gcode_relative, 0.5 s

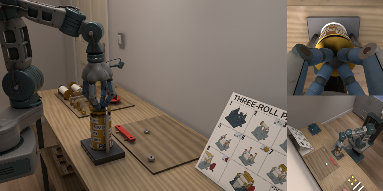R 411 -13 203, 4 -3 -100, -70 -71 -1, 17, tips 0 -17 158, 19 0 157, 0 19 158, -18 0 157. Base. Camera 77 -904 562, 48 82 -33, 87 -50 1

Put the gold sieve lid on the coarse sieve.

G91 G1 X0.3 Y0.2 Z-6.5 A0.2 B0.6 C0.1 S2.4
